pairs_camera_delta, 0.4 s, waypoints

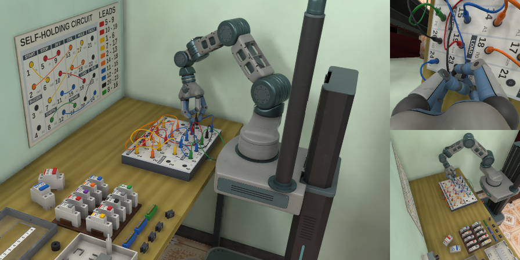R 5 -45 1857, 19 98 10, -52 1 85, 0, tips 0 28 121, 12 0 154, 0 42 157, -14 0 155. Base. Camera 870, 6 -88 -47

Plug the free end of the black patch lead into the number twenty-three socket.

position x=+3 y=+8 z=-2 rotation rx=+6.9 ry=-1.7 rz=+4.2 thumb thumb_x=+0 thumb_y=+0 thumb_z=+0 index index_x=-17 index_y=+0 index_z=-10 middle middle_x=+0 middle_y=+3 middle_z=+1 ring ring_x=+18 ring_y=+0 ring_z=-11 | base forward=+0 left=+0 turn_left=+0.0
